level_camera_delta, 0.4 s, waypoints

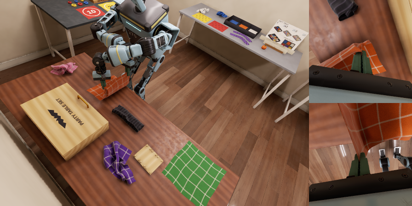R -44 895 995, 12 97 -21, -76 23 61, 2. L -191 888 819, 14 97 -19, -97 10 -20, 2. Base. Camera 1005, 15 76 63, 98 -19 0

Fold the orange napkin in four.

R507500494499500501503 L507500494500500500498 B500490500
